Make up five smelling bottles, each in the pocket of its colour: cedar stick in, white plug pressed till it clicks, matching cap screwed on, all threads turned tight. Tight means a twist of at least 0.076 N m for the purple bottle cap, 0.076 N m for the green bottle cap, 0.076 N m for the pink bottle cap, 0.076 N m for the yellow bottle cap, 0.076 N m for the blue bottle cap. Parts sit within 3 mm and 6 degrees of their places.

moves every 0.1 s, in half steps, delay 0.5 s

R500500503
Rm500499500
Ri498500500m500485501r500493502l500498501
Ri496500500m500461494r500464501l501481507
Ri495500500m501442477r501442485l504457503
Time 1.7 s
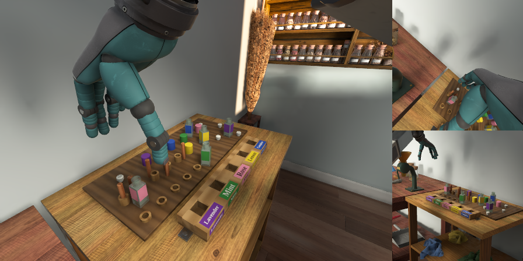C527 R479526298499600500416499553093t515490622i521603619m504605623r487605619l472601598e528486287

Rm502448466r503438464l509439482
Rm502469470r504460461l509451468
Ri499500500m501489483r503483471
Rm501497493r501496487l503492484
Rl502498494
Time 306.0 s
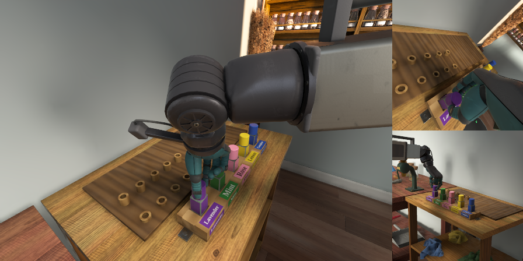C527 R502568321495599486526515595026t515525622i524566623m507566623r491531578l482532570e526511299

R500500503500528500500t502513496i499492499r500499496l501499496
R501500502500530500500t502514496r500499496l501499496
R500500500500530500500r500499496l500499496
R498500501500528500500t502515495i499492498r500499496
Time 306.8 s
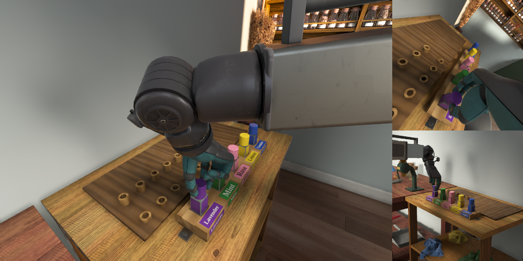C527 R502568321489599490565515574022t515529622i524567623m506565623r492529570l484530560e517511301

R500500503499528498500m499491497
R498500501499530498500t502517495r500501497
R500500500500530500500t502517494i498491498
R501500502500528500500
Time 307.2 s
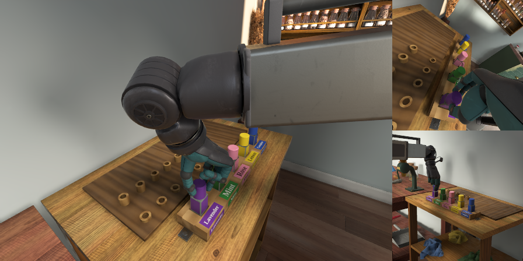C527 R502568321487599491579516559022t515529622i524567623m506565623r492528566l483531558e514511303

R501500502500528500500t503518494i498490498
R498500501500528500500
R500500503500528500500
R501500502499530498500
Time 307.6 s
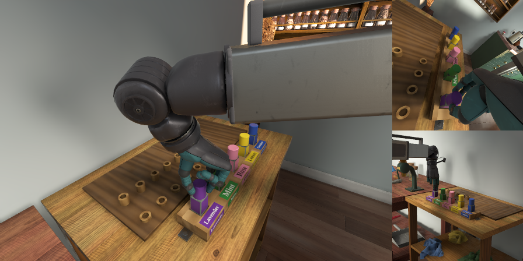C527 R502568321486599494589515542022t514529622i524567623m506565623r492529565l483531557e511512305

R500500500499530498500
R498500501500528500500
R500500503498526501500
R501500502498518501500
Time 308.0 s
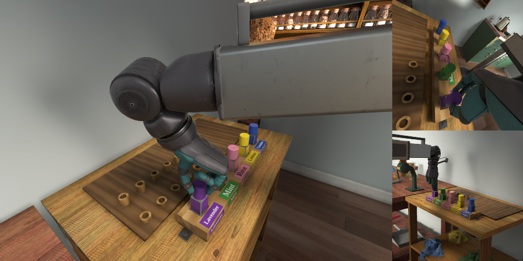C527 R502568321485599498597516520022t513529622i524566623m506565623r492529564l483531557e508512309

Rt506518494m500490496
hold
hold
R500500503500498500500t504509497i499495499m500495498r500500499
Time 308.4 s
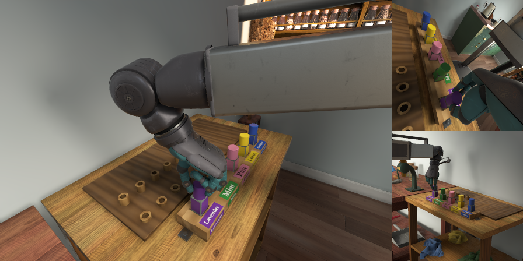C527 R502568321485599501599515501022t513529622i524566623m506565623r492529564l483531557e507512312

Rt499500500i499500500m499500500r500499500
Ri500501500m500501500r499500500
Rt499500500i500501500r500500499
R500500503500496500500t501500500i500501500m500501500r500501500
R500500503500488500500i500502500m500501500
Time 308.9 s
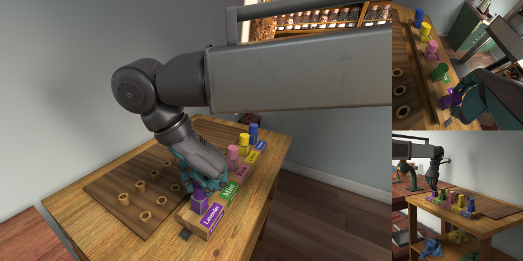C527 R502568321485599501599515496022t512529622i524566623m506565623r492529564l483531557e507512313

R502500503498458501500t501496500i500505500m500506500l500500501
R502500506498428501500t502491499i500508500m500511499r499500506l500500502
R502498506500414500500t502493500m500509500r499501507l500500508
R501498504501410502500t502496500m500504500r499501505l500499508
